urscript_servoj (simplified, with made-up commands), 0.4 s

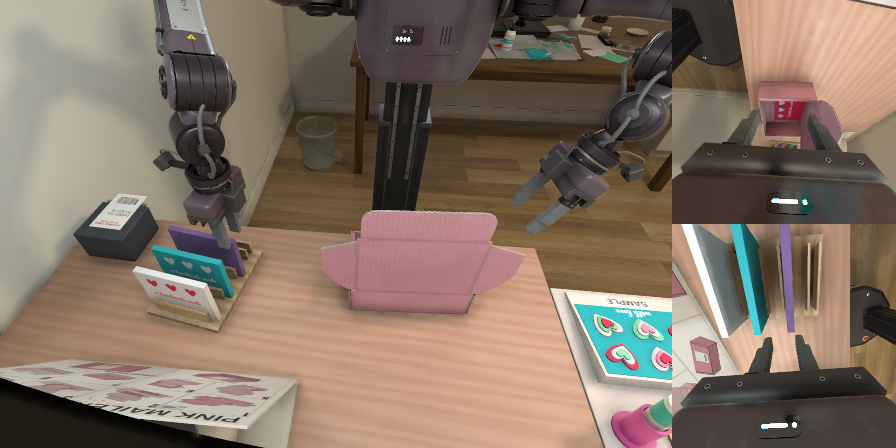R joints 113 49 -128 86 -70 16 44, 529 -342 1007, 0 0 -100, -99 16 0, 32. L joints 92 69 -95 114 -63 15 50, 456 193 1039, 9 -47 -88, 100 5 7, 70. Torso joints 805. Base. Camera 970 -85 1498, -70 -9 -71, -11 99 -2
right: servoj([1.9732, 0.8576, -2.2412, 1.5048, -1.2263, 0.2838, 0.7728])
right: rq_move(181)
left: servoj([1.6140, 1.2093, -1.6661, 1.9897, -1.0910, 0.2659, 0.8642])
left: rq_move(93)
set_torso([0.805])
set_base([0.000, 0.000, 0.0000])

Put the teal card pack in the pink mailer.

right: servoj([1.9265, 0.8384, -2.2750, 1.2047, -1.2414, 0.3708, 0.5096])
left: servoj([1.6153, 1.2104, -1.6652, 1.9907, -1.0927, 0.2671, 0.8647])
